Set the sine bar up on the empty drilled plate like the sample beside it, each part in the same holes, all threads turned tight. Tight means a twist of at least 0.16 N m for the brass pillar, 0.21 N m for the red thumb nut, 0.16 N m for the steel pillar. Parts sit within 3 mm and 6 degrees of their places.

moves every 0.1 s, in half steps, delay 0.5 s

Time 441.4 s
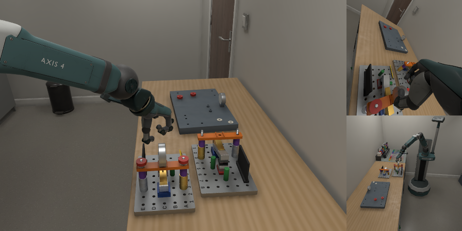C528 R489604410500600501571500570018t517524607i517570608m506544575e414517329

R576500417500518500500
R575502419500518500500
R573514420500518500500
R567530425500516500500
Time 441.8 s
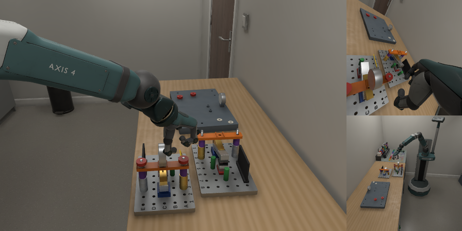C528 R505603394500600501580500560018t517524607i517570608m506544575e418517324

R552546444499512499500
R534554461499508499500
R518548478
R508534490
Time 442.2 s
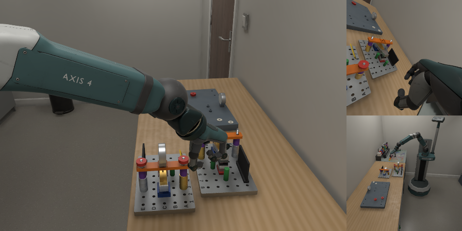C528 R520602377500600500588500548018t517524607i517570608m506544575e424519320

R502518496
hold
hold
hold
